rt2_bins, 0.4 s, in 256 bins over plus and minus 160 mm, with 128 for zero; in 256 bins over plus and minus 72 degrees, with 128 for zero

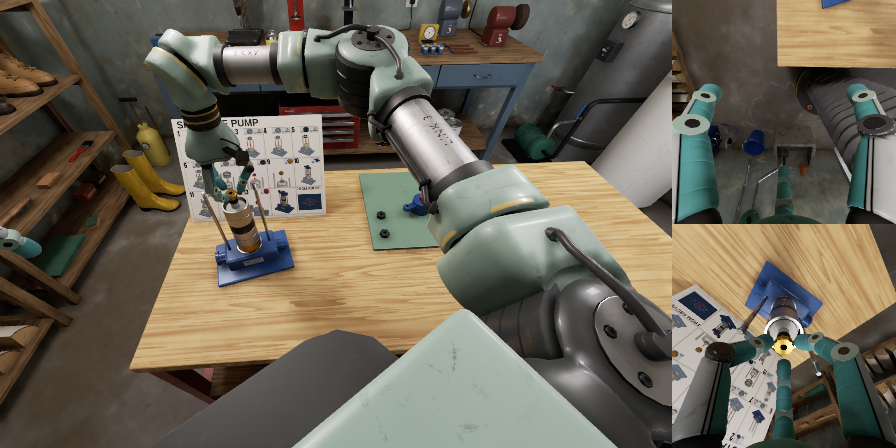R 588 -111 254, 0 0 -100, 22 98 0, 29, tips 0 -22 147, 20 11 146, -20 11 147. L 438 216 395, 0 0 -100, 0 -100 0, 142, tips 0 82 147, 71 -41 147, -71 -41 147. Base. Head -35 48. Camera 92 -44 640, 55 -38 -74, -57 -82 0

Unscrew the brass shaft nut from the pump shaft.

0 128 127 125 128 128 82 202 128 128 128 128 128 128 128 128 128 128 128 128 128 128 128 0 128 128 128 128 128 128 128 128 128 128 128 128 128 128
